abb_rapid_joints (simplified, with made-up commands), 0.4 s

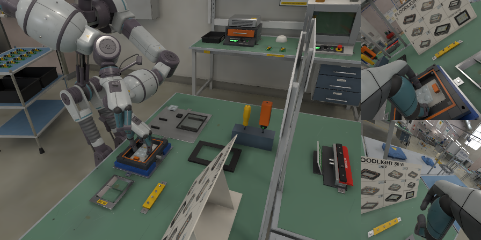R joints -22 129 17 107 69 -56 101, 702 -491 1108, 1 0 -100, 70 -72 1, 4, tips 25 41 133, 27 76 135, 9 54 93. L joints 75 -3 -90 88 22 -95 96, 582 -299 851, 0 1 -100, -99 -12 0, 28, tips 22 -24 153, 22 -90 154, 9 -54 81. Torso joints 525. Base. Camera 1210 -995 1550, -44 73 -51, 87 50 -3
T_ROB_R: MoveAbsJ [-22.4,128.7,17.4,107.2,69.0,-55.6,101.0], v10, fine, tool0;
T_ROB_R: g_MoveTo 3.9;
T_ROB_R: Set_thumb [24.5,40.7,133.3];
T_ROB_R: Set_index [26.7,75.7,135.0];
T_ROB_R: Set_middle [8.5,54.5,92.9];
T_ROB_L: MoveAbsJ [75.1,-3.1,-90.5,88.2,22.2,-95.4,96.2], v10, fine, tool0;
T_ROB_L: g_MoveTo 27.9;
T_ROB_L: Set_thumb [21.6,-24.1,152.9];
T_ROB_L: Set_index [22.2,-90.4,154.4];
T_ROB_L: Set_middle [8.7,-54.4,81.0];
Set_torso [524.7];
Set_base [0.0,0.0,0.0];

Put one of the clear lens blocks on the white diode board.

T_ROB_R: MoveAbsJ [-22.4,128.7,17.4,107.1,69.0,-55.5,100.9], v10, fine, tool0;
T_ROB_R: Set_thumb [24.5,40.6,133.3];
T_ROB_R: Set_index [26.6,75.9,135.1];
T_ROB_R: Set_middle [8.6,54.7,93.3];
T_ROB_L: MoveAbsJ [74.9,-3.2,-90.5,87.8,22.0,-95.1,96.1], v10, fine, tool0;
T_ROB_L: g_MoveTo 12.9;
T_ROB_L: Set_thumb [22.2,-29.9,152.2];
T_ROB_L: Set_index [22.8,-85.2,153.6];
T_ROB_L: Set_middle [8.7,-54.4,80.9];
Set_base [-0.1,0.0,0.0];
